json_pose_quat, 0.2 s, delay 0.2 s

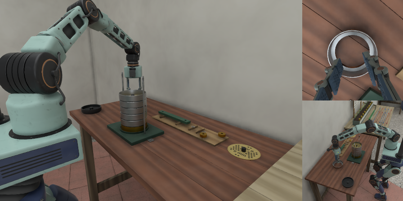R 553 346 91, 0 0 -100, 76 -65 0, 44. Base. Camera -24 -561 373, 59 76 -27, 79 -62 -2
{"arm": {"position": [0.553, 0.346, 0.091], "rotation": [0.001, 0.908, 0.420, 0.001], "gripper": 0.044}, "base": [0.000, 0.000, 0.000]}

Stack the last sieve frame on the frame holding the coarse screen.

{"arm": {"position": [0.553, 0.346, 0.087], "gripper": 0.084}}
